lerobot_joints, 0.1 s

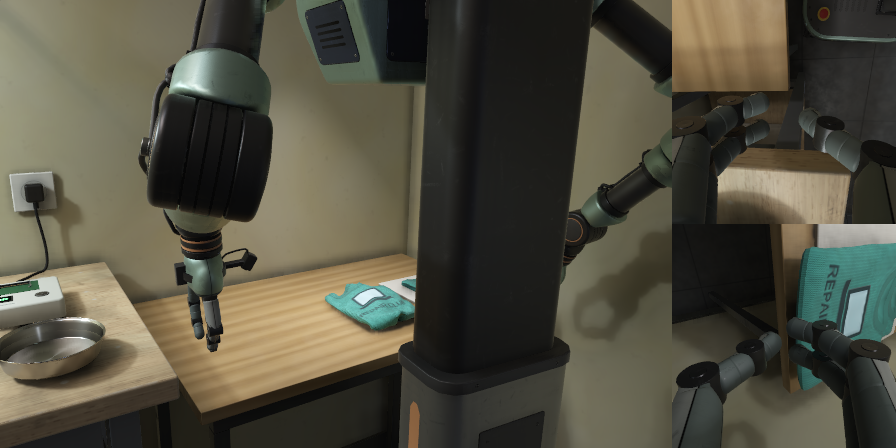R joints -50 36 97 29 -11 4, 230 -411 79, 56 5 -83, 82 7 56, 4, tips 0 -11 145, 12 10 146, -12 11 146. L joints -45 18 125 15 -71 10, 208 276 142, 14 -5 -99, -99 1 -14, 22, tips 0 20 145, 12 -19 147, -12 -19 146. Torso joints 909. Base. Camera -580 445 520, 87 -43 -24, -44 -90 1
{"right_j1.pos": -50.5, "right_j2.pos": 36.5, "right_j3.pos": 97.4, "right_j4.pos": 28.5, "right_j5.pos": -11.4, "right_j6.pos": 4.3, "right_grip.pos": 3, "right_thumb_x.pos": 0.0, "right_thumb_y.pos": -10.7, "right_thumb_z.pos": 144.5, "right_index_x.pos": 11.5, "right_index_y.pos": 10.1, "right_index_z.pos": 145.6, "right_middle_x.pos": -11.5, "right_middle_y.pos": 10.9, "right_middle_z.pos": 145.6, "left_j1.pos": -45.1, "left_j2.pos": 18.5, "left_j3.pos": 125.3, "left_j4.pos": 14.8, "left_j5.pos": -70.6, "left_j6.pos": 9.8, "left_grip.pos": 18, "left_thumb_x.pos": 0.0, "left_thumb_y.pos": 20.5, "left_thumb_z.pos": 145.3, "left_index_x.pos": 11.5, "left_index_y.pos": -19.3, "left_index_z.pos": 146.5, "left_middle_x.pos": -11.5, "left_middle_y.pos": -18.8, "left_middle_z.pos": 146.4, "t1.pos": 909.4, "forward.pos": 0.0, "left.pos": 0.0, "turn_left.pos": 0.0}

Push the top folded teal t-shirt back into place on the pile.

{"right_j1.pos": -47.8, "right_j2.pos": 35.8, "right_j3.pos": 90.9, "right_j4.pos": 51.7, "right_j5.pos": -8.7, "right_j6.pos": -19.7, "right_grip.pos": 6, "right_thumb_x.pos": 0.0, "right_thumb_y.pos": -13.2, "right_thumb_z.pos": 145.8, "right_index_x.pos": 11.5, "right_index_y.pos": 11.9, "right_index_z.pos": 146.6, "right_middle_x.pos": -11.5, "right_middle_y.pos": 11.8, "right_middle_z.pos": 146.5, "left_j1.pos": -45.1, "left_j2.pos": 18.5, "left_j3.pos": 125.3, "left_j4.pos": 14.8, "left_j5.pos": -70.6, "left_j6.pos": 9.8, "left_grip.pos": 18, "left_thumb_x.pos": 0.0, "left_thumb_y.pos": 20.8, "left_thumb_z.pos": 145.5, "left_index_x.pos": 11.5, "left_index_y.pos": -19.9, "left_index_z.pos": 146.7, "left_middle_x.pos": -11.5, "left_middle_y.pos": -18.9, "left_middle_z.pos": 146.4, "t1.pos": 909.3, "forward.pos": -0.1, "left.pos": 0.2, "turn_left.pos": 0.0}
